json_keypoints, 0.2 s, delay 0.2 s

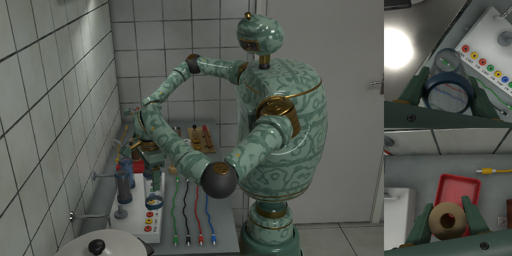R 575 -291 131, 47 9 -88, 20 -98 1, 42. L 448 258 269, 1 -1 -100, 38 -92 1, 57. Base. Camera 354 1298 896, -3 -92 -40, -100 4 -3
{"right": {"points": [518.0, -301.4, 235.7, 568.7, -260.4, 130.2, 581.4, -321.4, 131.0]}, "left": {"points": [446.3, 259.5, 388.6, 462.2, 222.9, 269.1, 432.9, 293.9, 268.1]}, "base": [0.0, 0.0, 0.000]}

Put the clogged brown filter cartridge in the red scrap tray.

{"right": {"points": [527.7, -308.0, 188.3, 579.8, -272.4, 82.9, 590.0, -323.8, 83.6]}, "left": {"points": [446.3, 259.5, 388.9, 460.2, 227.5, 269.3, 434.7, 289.3, 268.5]}, "base": [0.0, 0.1, 0.000]}
